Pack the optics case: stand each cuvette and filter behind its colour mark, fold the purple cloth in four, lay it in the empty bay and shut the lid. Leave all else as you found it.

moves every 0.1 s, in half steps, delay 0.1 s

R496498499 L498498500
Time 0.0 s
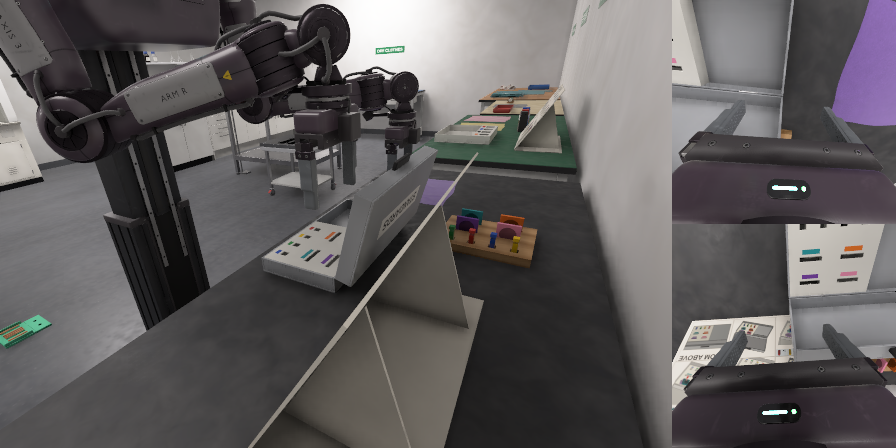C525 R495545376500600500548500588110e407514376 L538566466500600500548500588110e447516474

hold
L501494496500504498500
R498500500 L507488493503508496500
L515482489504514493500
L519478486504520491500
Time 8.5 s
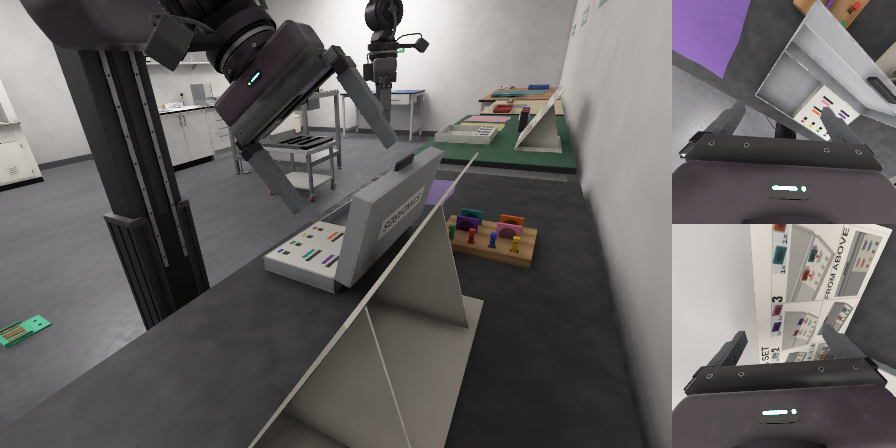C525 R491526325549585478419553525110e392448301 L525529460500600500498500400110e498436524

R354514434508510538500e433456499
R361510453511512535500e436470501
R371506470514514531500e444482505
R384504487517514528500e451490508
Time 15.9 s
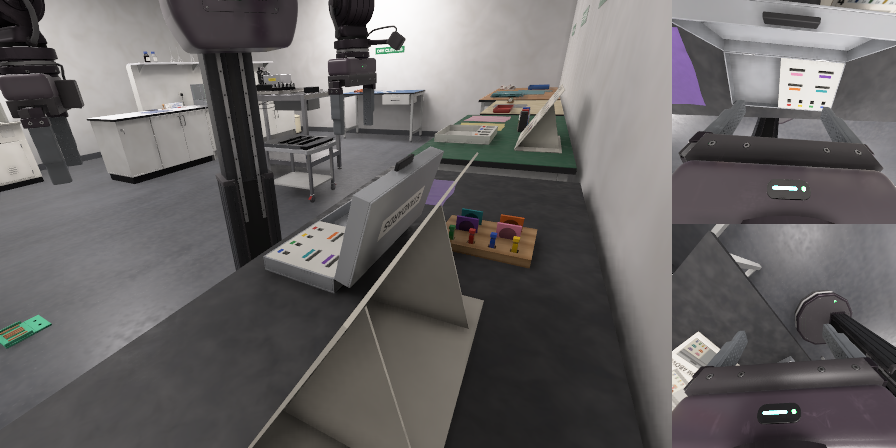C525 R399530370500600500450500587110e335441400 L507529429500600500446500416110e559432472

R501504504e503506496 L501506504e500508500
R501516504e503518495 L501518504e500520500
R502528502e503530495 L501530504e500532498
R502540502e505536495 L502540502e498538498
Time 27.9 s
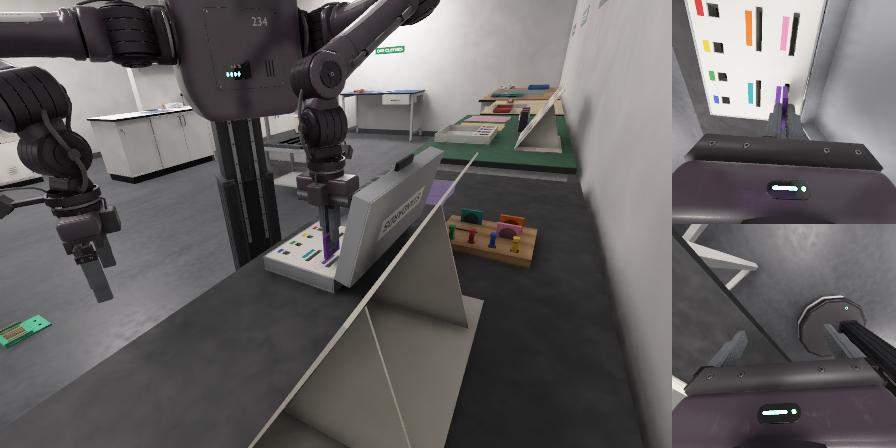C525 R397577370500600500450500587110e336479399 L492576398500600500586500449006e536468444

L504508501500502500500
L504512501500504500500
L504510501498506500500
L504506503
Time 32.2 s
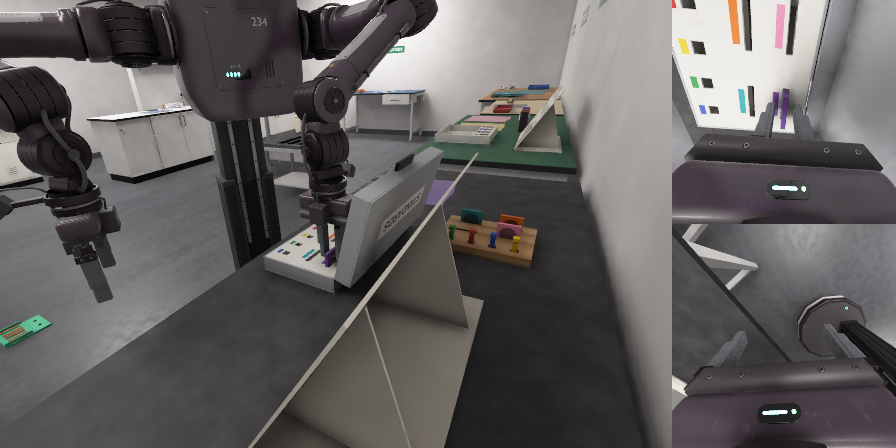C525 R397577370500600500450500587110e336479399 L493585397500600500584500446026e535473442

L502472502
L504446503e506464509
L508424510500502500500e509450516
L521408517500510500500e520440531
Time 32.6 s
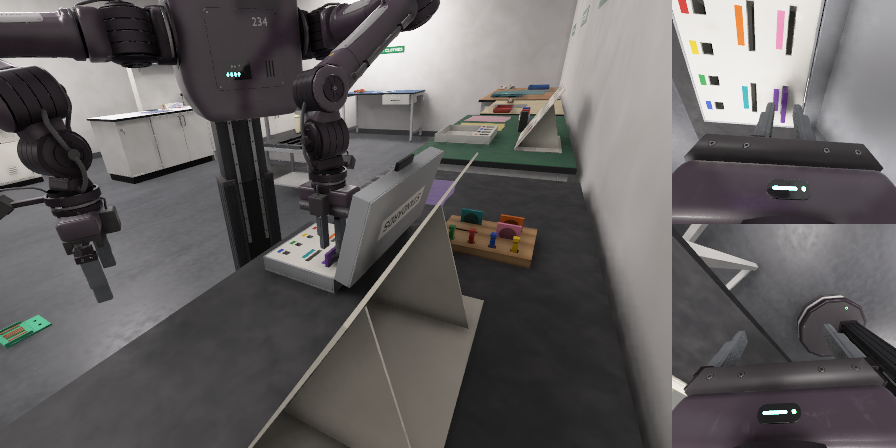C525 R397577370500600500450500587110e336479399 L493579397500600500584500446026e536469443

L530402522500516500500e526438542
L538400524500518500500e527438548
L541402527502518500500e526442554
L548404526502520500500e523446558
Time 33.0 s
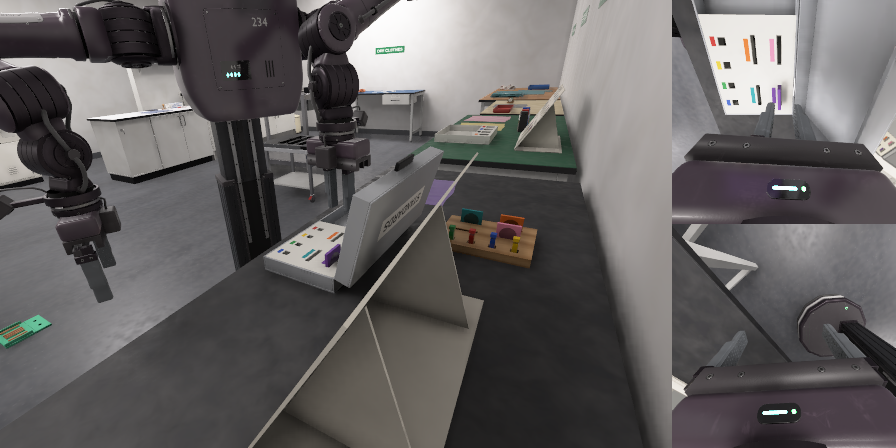C525 R397577370500600500450500587110e336479399 L500555402500600500577500437026e543451456

L552408527500522500500e520450561
L558412526500524500500e518454563
L568420526502528500500
L578434526502532500500
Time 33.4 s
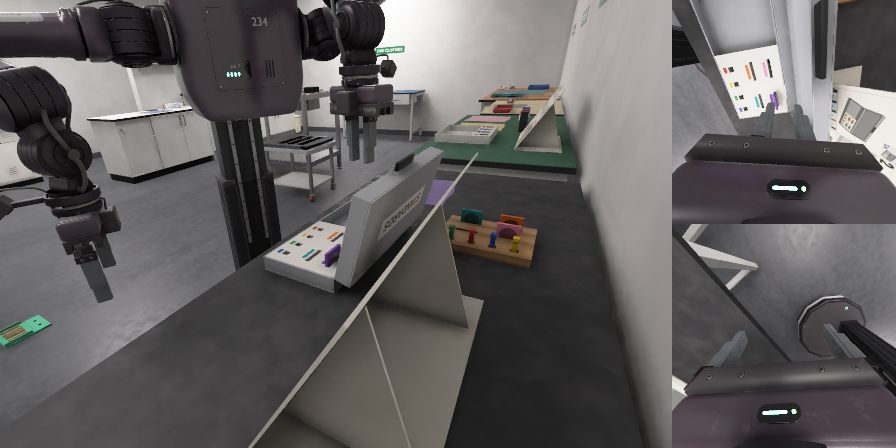C525 R397577370500600500450500587110e336479399 L512535407500600500565500424026e548441471

L587450524500534500500
L592474521500536500500
L594496519500538500500e511496535
L593518515500538500500
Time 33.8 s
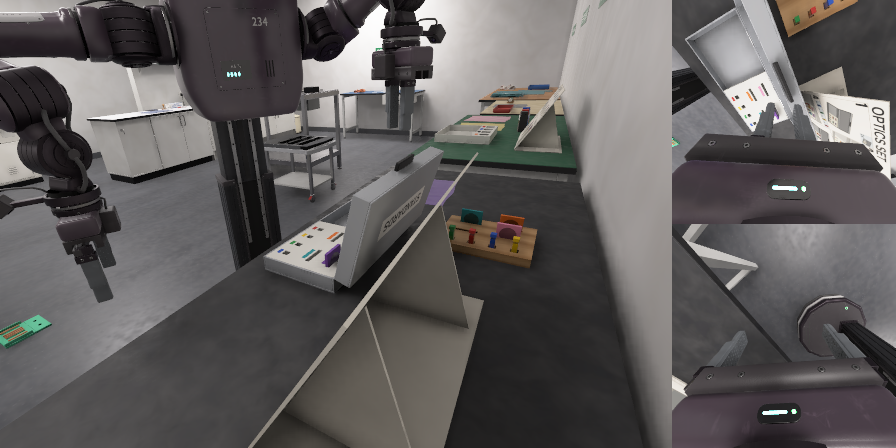C525 R397577370500600500450500587110e336479399 L529526411500600500546500411026e551439481

L592534511500538498500
L590550510500538498500
L586560509498538500500e520540500
L584568509498536500500e527554499
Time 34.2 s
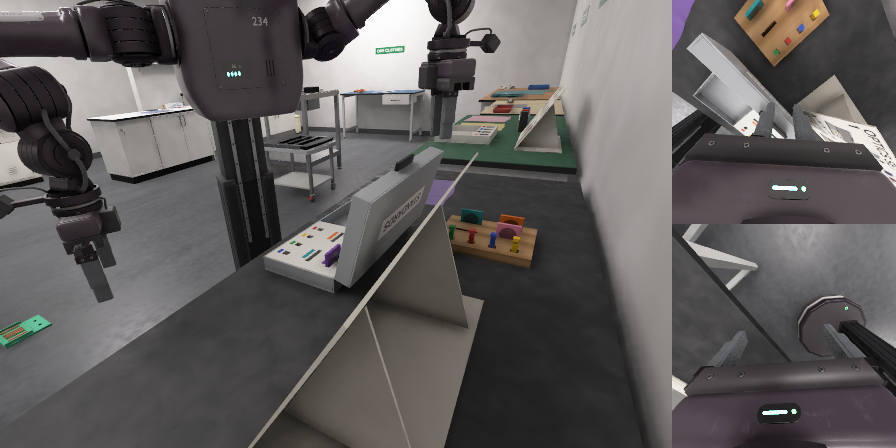C525 R397577370500600500450500587110e336479399 L552535413500600501515501401026e556445485

L580574510498534498500e524558491
L576576509500534498500e522560490
L573578511500534500500e520568490
L571580512498536500500e517568489
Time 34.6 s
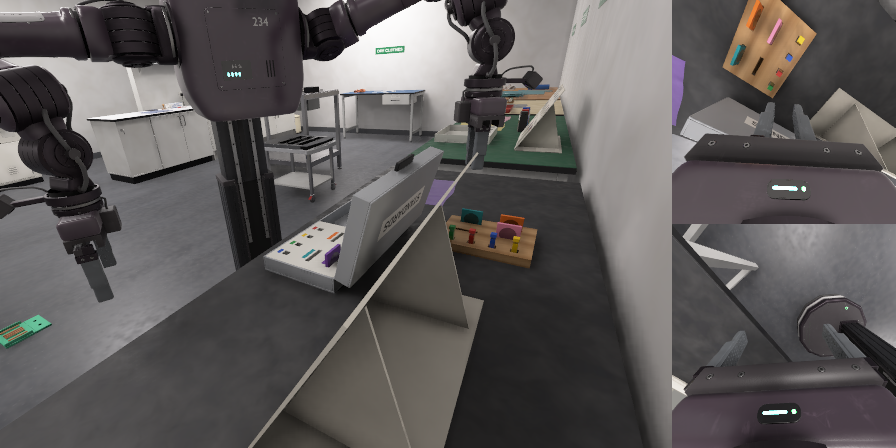C525 R397577370500600500450500587110e336479399 L569552415500600501488501401026e561458484

L569580514498536500500e512564490
L566574518498536498500e507558485
L563566521498538498500e504552489
L551556523498534500500e500544488
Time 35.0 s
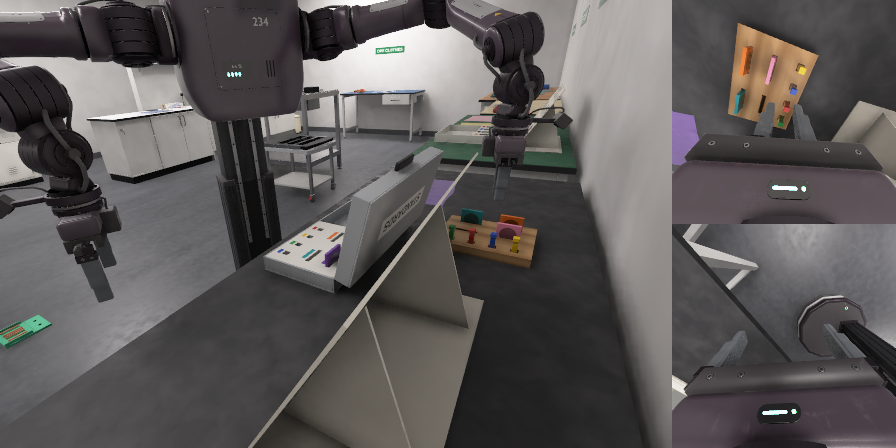C525 R398577370500600500450500587110e336479399 L583567417500600501465500406026e563468483

L539546520500526500500e500540490
L522536513500516500500
L507528507
L500514502
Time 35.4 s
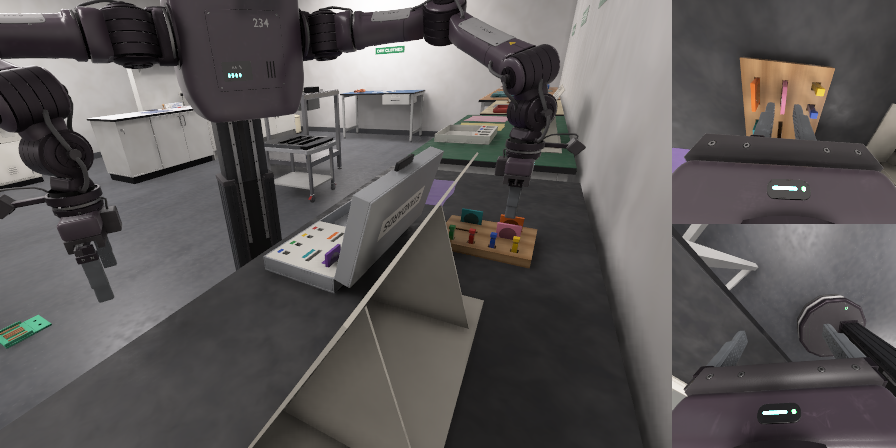C525 R398577370500600500450500587110e336480399 L592579421499600501447500415026e563477482

hold
hold
hold
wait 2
L498498502
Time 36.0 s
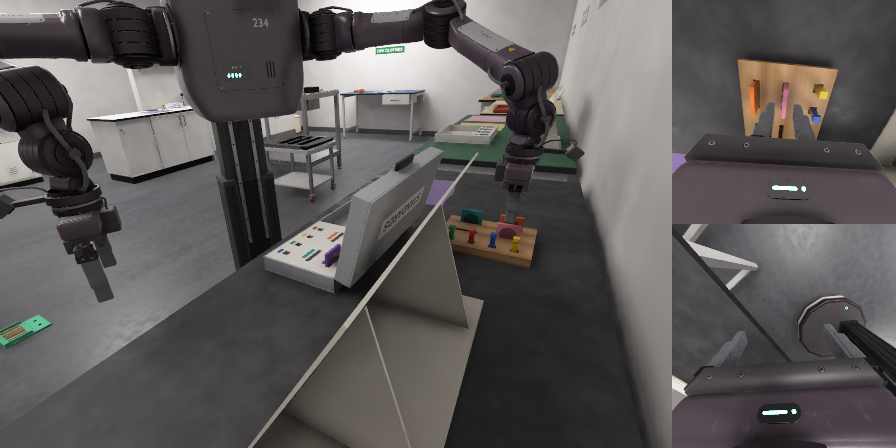C525 R397577370500600500450500587110e336480399 L592581421500600501447500415026e563478482

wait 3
L498504502
L498512502
L500524502498500498500
L500532502
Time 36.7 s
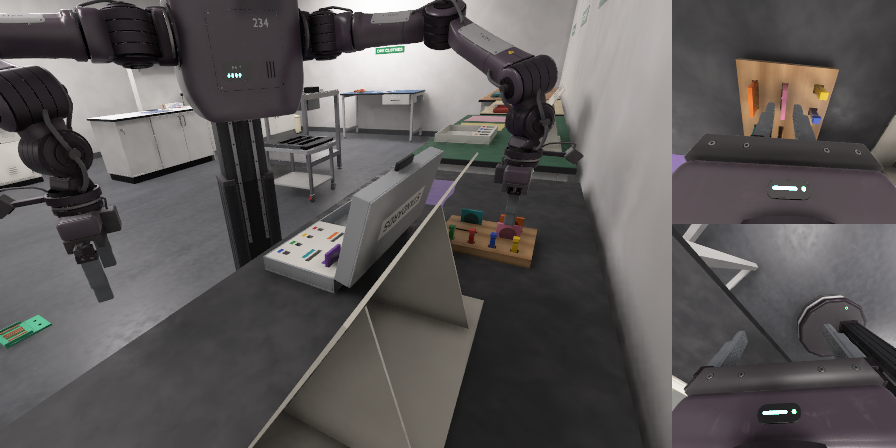C525 R397577370500600500450500587110e336480399 L592584421500600500447500415026e563479481

L500528502
L498516500
L498506502
hold
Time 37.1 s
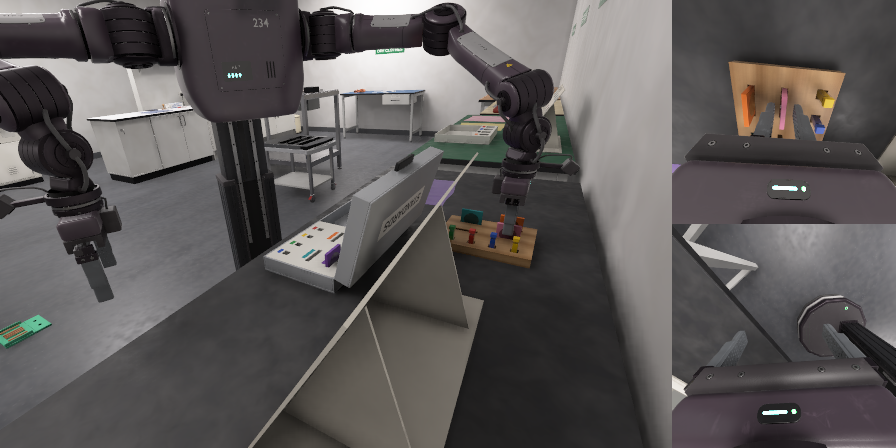C525 R398577370500600500450500587110e336480399 L592588421501600500447500415026e563481480

hold
L499498504500500500474
hold
hold
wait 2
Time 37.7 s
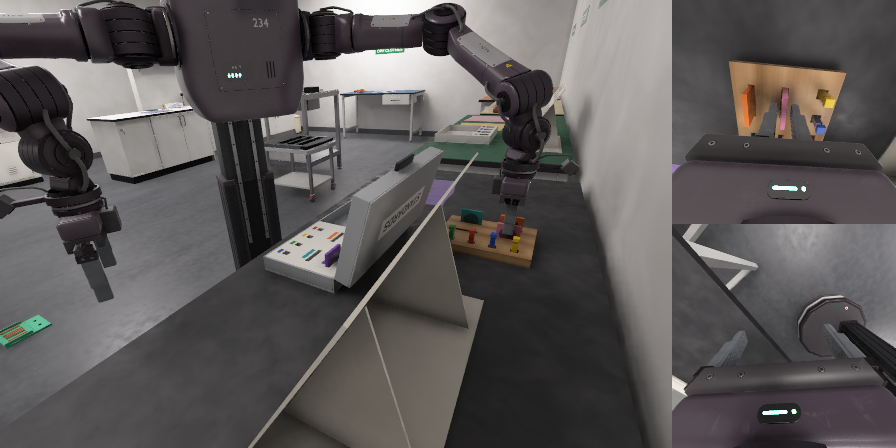C525 R398577370500600500450500587110e336480399 L592588421501600500447500415011e563481480

hold
hold
hold
L500488502
L500472502
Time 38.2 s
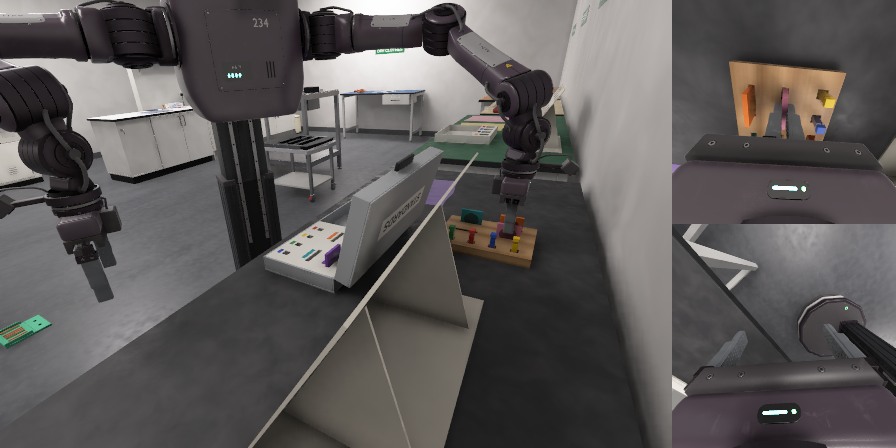C525 R398577370500600500450500587110e336480399 L592587421501600500447500415006e563481480

L498448502
L496426501
L490412500500494500500
L478410498500486500500
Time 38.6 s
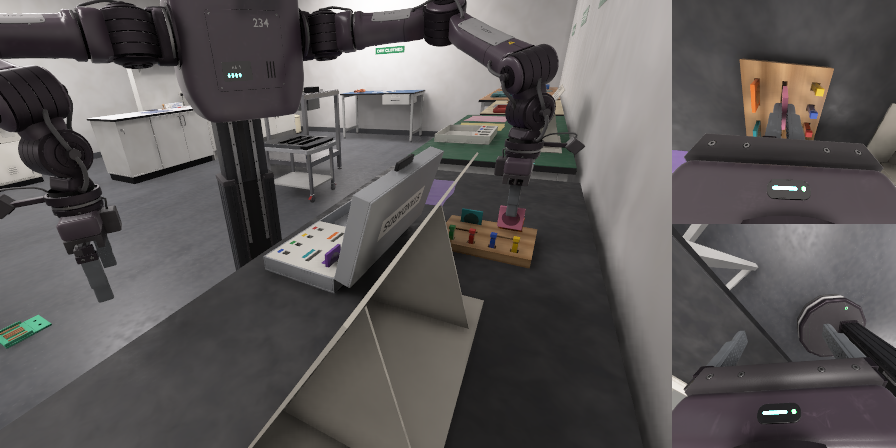C525 R398577370500600500450500587110e336480399 L592575421501600500448500415006e564476483

L460420496502476500500
L446428495502468502500e498470508
L437430497500466502500e498464512
L434430503500464500500e495458513
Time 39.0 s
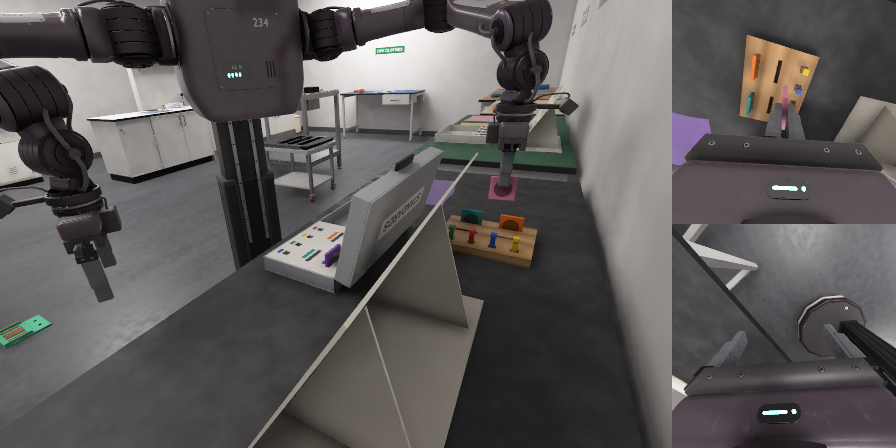C525 R398577370500600500450500587110e336480399 L582558420500600500465500406006e564469488

L429428506500464500500e492452511
L427428508500464500500e488448508
L425432509500462500500e486448507
L422436511500462502500e483446505
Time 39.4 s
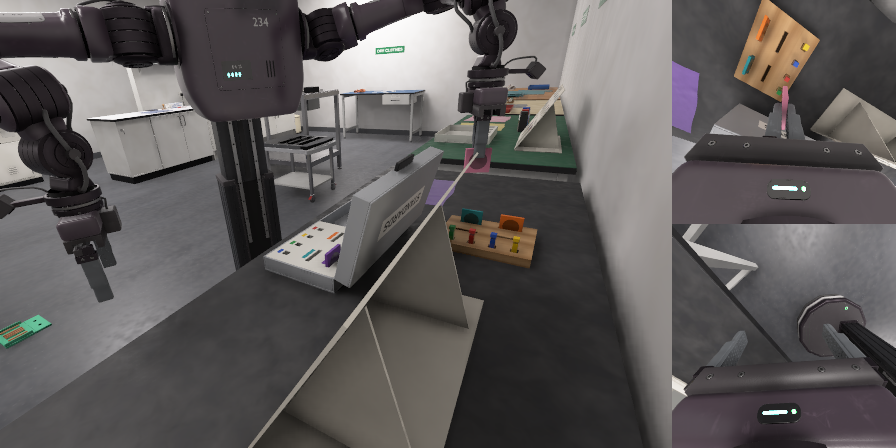C525 R397577370500600500450500587110e336479399 L565540421501600500496500400006e562456493

L420442512502464502500e481450502
L420448512502464502500e480454500
L420458510500464502500e482462498
L420470510500464500500e483464494
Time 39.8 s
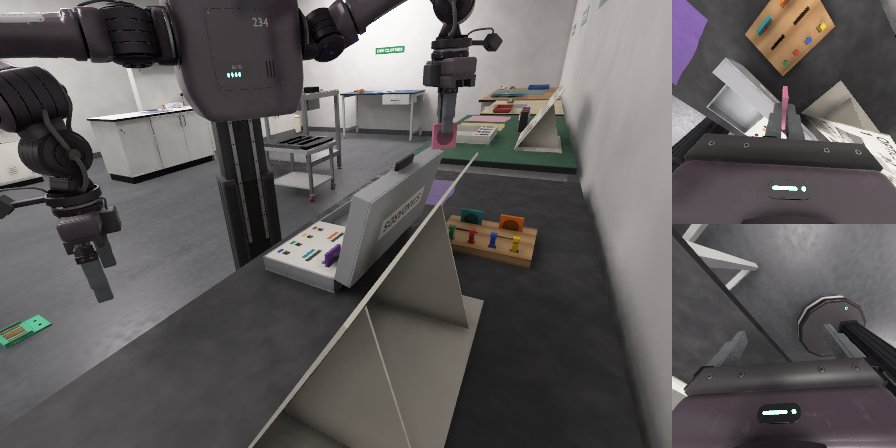C525 R397577370500600500450500587110e336480399 L549530423501600500520500402006e559448495

L421486508500462500500e485474485
L423498507500462502500e490488480
L424516503500464502500e496500471
L426534501500464502500e494506458
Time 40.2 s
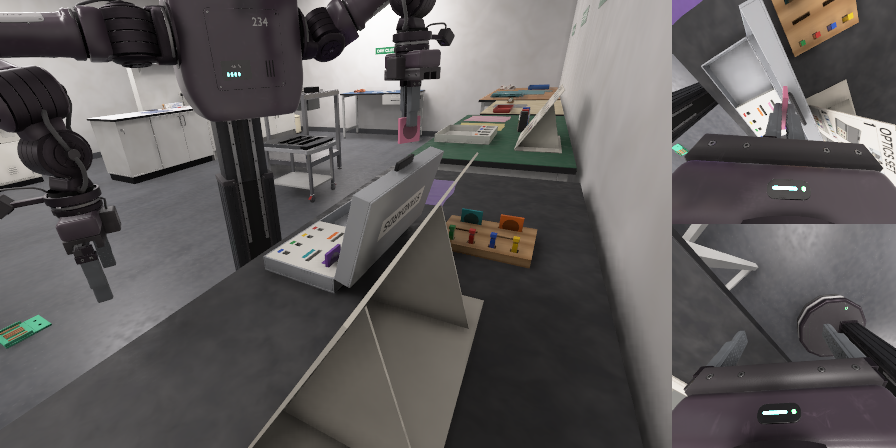C525 R397577370500600500450500587110e336479399 L532528424501600500547500412006e556442493

L429554496500464502500
L434570493500464500500
L441582490500468500500
L449588488498472502500
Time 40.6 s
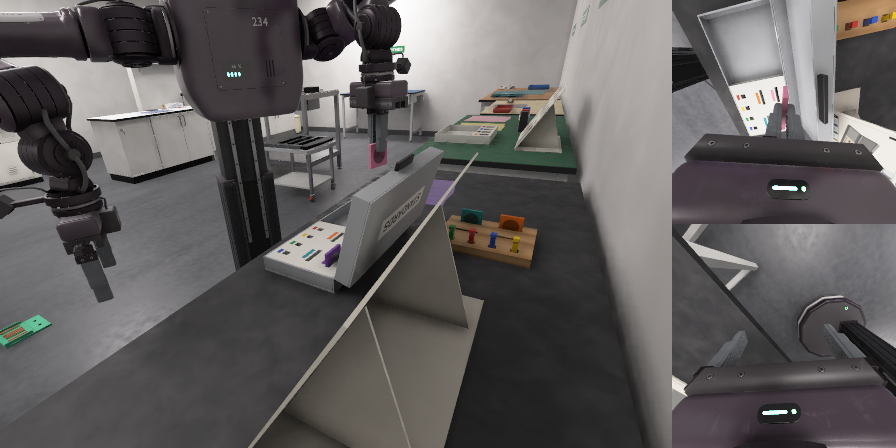C525 R397577370500600500450500587110e336479399 L517541422501600501569500427006e555445482

L458592485498474502500
L464594485498476500500
L472588488498480500500
L479576492498484500500
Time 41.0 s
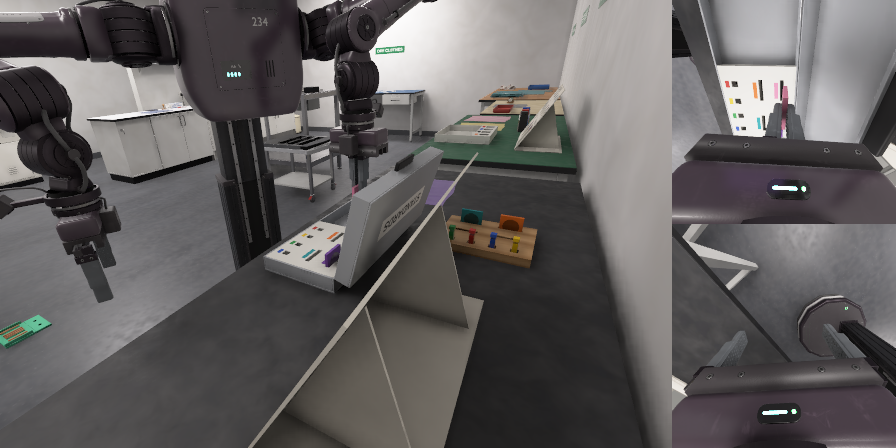C525 R397577370500600500450500587110e336479399 L507562419501600500581500442006e553456467

L489564496
L496556499
L500542502
L500528502e494512489
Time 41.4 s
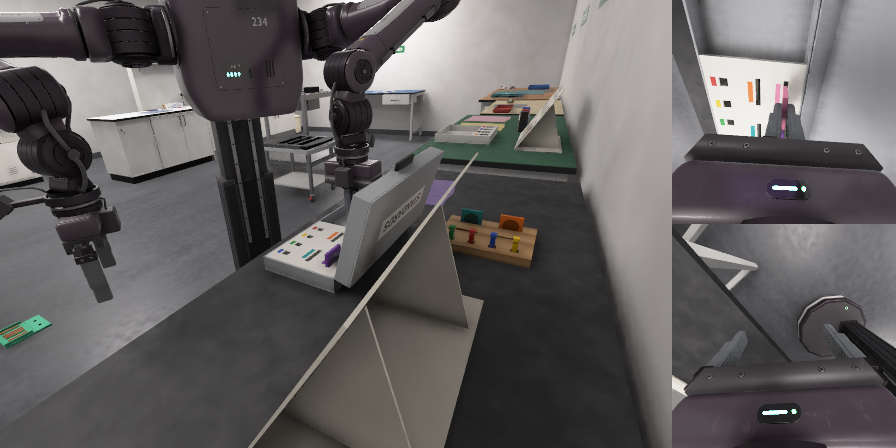C525 R397577370500600500450500587110e336479399 L505577417501600500584499446006e551467459

L502514502
L502502502
hold
hold
hold
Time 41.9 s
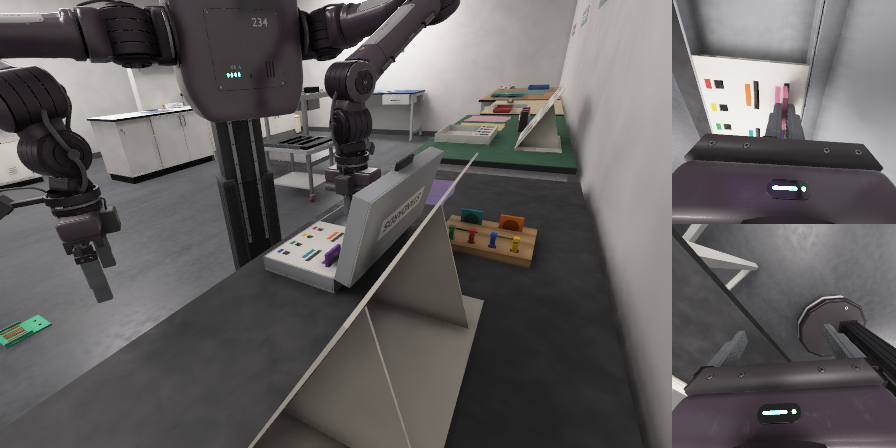C525 R397577370500600500450500587110e336480399 L505579417501600500584499446006e550467458

hold
L502498502
hold
L502500502
L502500502
hold
L502498502
hold
L504500503
hold
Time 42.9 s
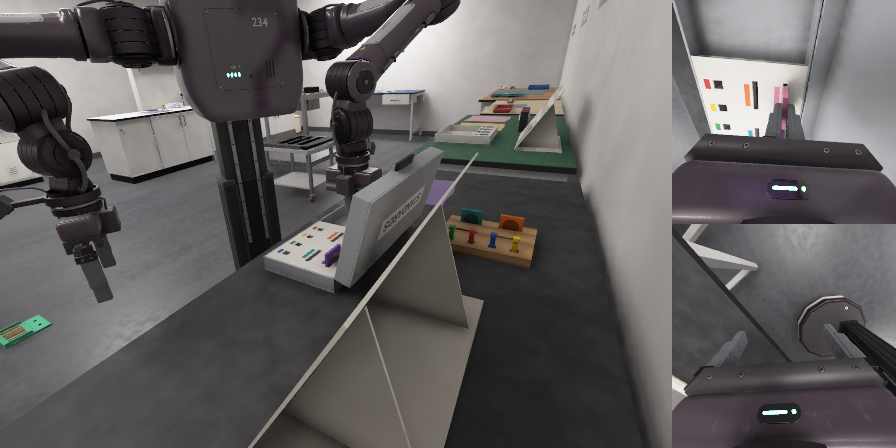C525 R397577370500600500450500587110e336480399 L505579417501600500584499446006e550467458

L502502502502498502500
L502504502
L501506504500500500500
L499508504
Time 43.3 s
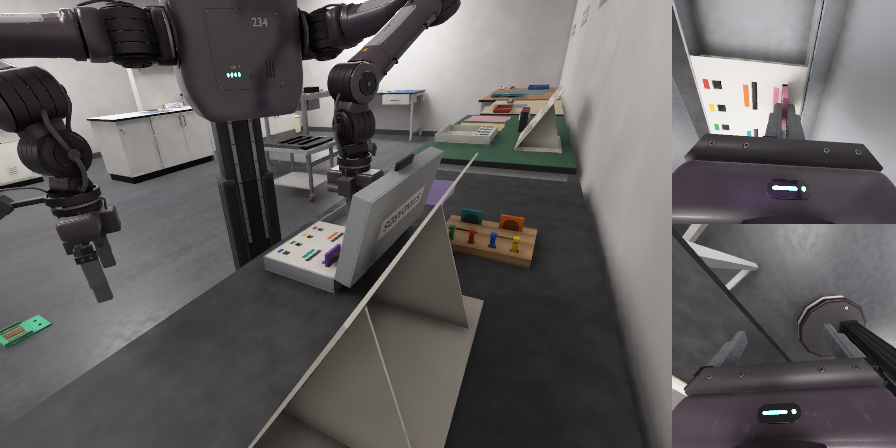C525 R397577370500600500450500587110e336480399 L506580417500600501585500447006e551468458

L500508502
L502506502
hold
hold
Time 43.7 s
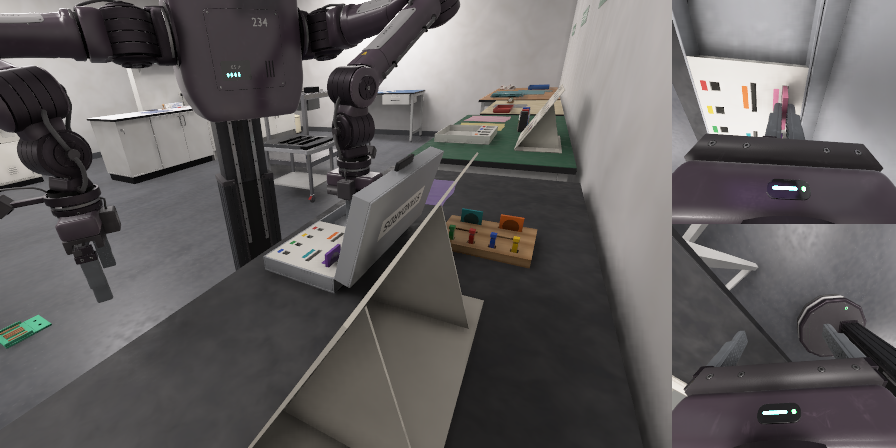C525 R397577370500600500450500587110e336480399 L506581417500600500584500446006e550469458

hold
L502506502
L500512502
L499520504
L499526504e501526496
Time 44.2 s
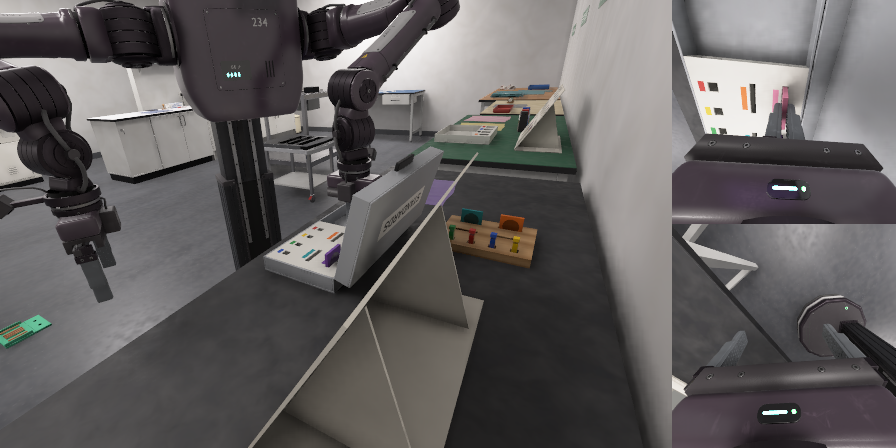C525 R397577370500600500450500587110e336480399 L506583417500600500585500447006e550470457

L501524504e502530498
L502518502e505526503
L502514502
hold
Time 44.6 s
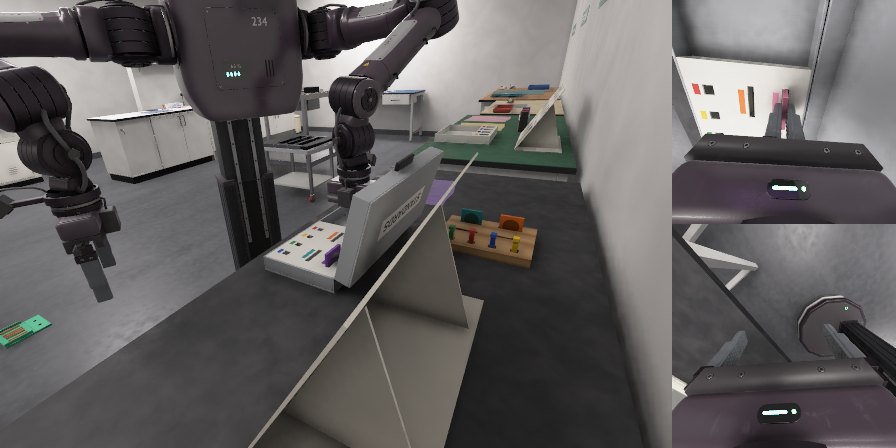C525 R397577370500600500450500587110e336479399 L506586417500600500585500447006e551474457

hold
hold
L502510502
L502506502
L502504502
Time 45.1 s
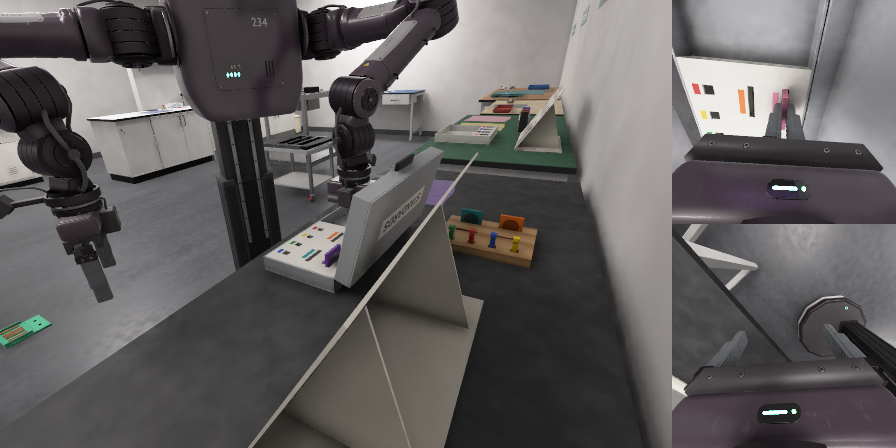C525 R397577370500600500450500587110e336480399 L506586417500600501585500447006e551474458

L502500502500500500520
hold
hold
hold
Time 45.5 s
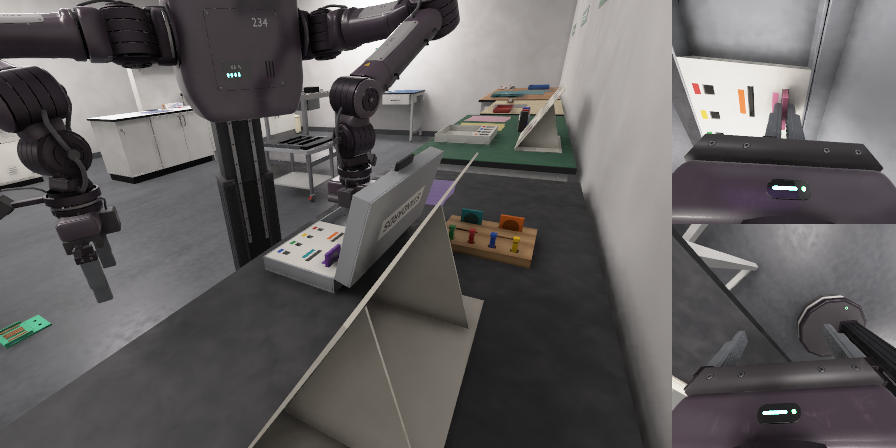C525 R397577370500600500450500587110e336480399 L506586417500600501585500447019e551474458

L499498504
hold
L500496502
L500486502
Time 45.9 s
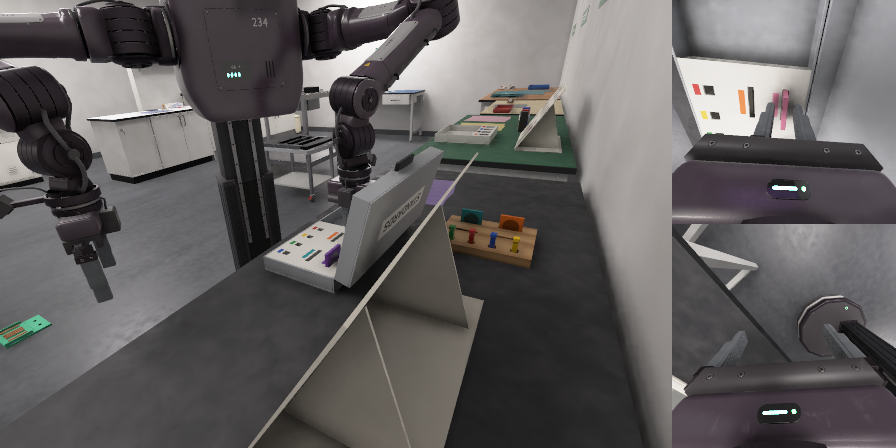C525 R397577370500600500450500587110e336480399 L506586417500600501584500447026e551474458

L502472502
L504450503
L507428507500502500500
L518410512500508500500e513444535
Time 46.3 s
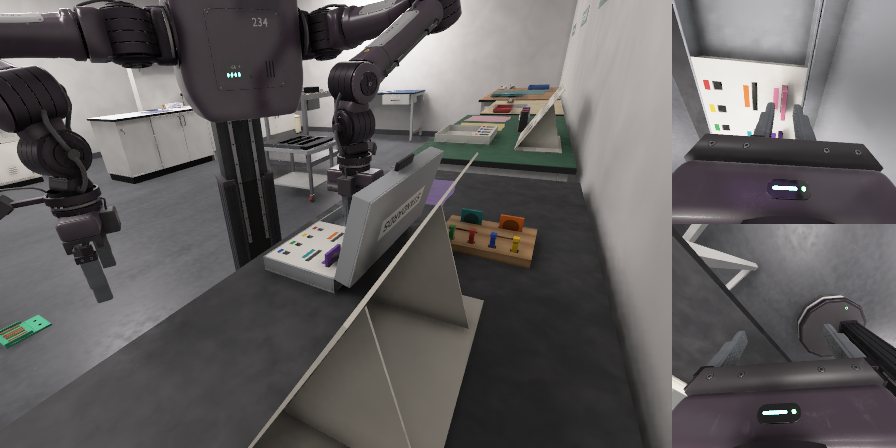C525 R397577370500600500450500587110e336480399 L506575418500600501584500446026e553468461

L527402518500514500500e517440548
L532400521500518500500e517444557
L538404524500520500500e516452562
L544406523500522500500e513456566
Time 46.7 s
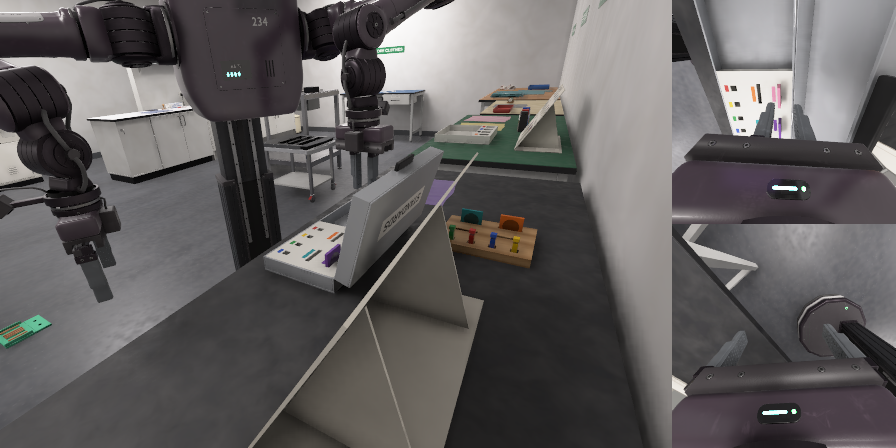C525 R397577370500600500450500587110e336479399 L512556421500600500578500437026e556459471

L548408524500522500500e503450566
L556412524502524500500e497448567
L563418523502528500500e493452566
L573430521500532500500e492462562
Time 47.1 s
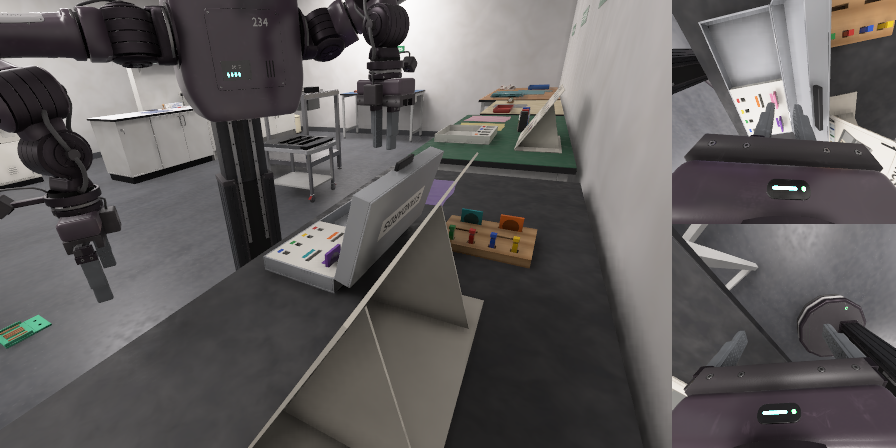C525 R397577370500600500450500587110e336479399 L524536426500600500565500424026e558448487

L582444521500534500500e497478555
L586466520500536500500e502496541
L588486518500536498500
L587506516500538498500
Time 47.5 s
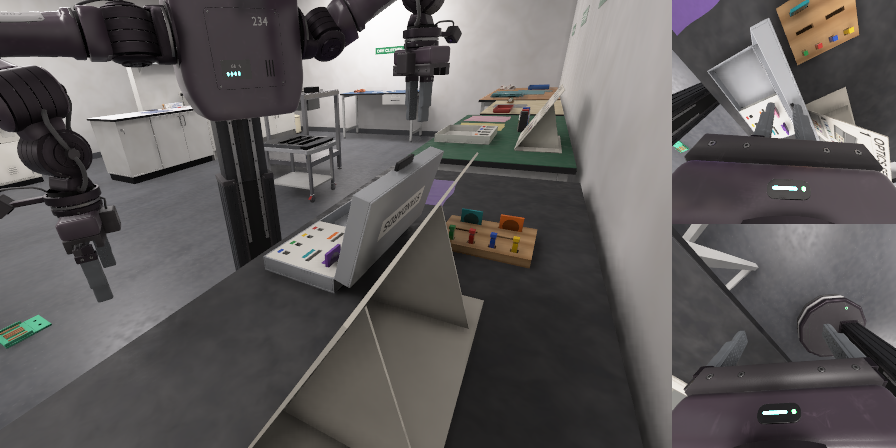C525 R397577370500600500450500587110e336479399 L541526429499600500543500410026e557443500

L583522513500538498500
L579540512500536498500
L575552511500536500500
L571564512500538500500
